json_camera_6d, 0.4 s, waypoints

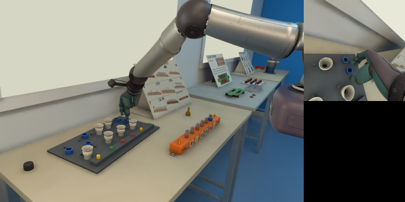R -122 61 1016, -6 95 29, -40 -29 87, 33, tips 15 23 124, 24 71 126, 7 71 126, -10 40 66, -22 39 59. Base. Camera 418, 6 -95 -29
{"arm": {"position": [-0.122, 0.061, 1.016], "rotation": [-0.917, 0.062, -0.395, -0.395, -0.292, 0.871], "gripper": 0.033, "thumb": [0.015, 0.023, 0.124], "index": [0.024, 0.071, 0.126], "middle": [0.007, 0.071, 0.126], "ring": [-0.010, 0.040, 0.066], "little": [-0.022, 0.039, 0.059]}, "base": [0.000, 0.000, 0.000]}

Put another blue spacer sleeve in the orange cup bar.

{"arm": {"position": [-0.121, 0.061, 1.018], "rotation": [-0.917, 0.062, -0.395, -0.395, -0.292, 0.871], "gripper": 0.032, "thumb": [0.015, 0.023, 0.124], "index": [0.024, 0.070, 0.126], "middle": [0.007, 0.071, 0.126], "ring": [-0.010, 0.040, 0.065], "little": [-0.021, 0.039, 0.060]}, "base": [0.000, 0.000, 0.000]}
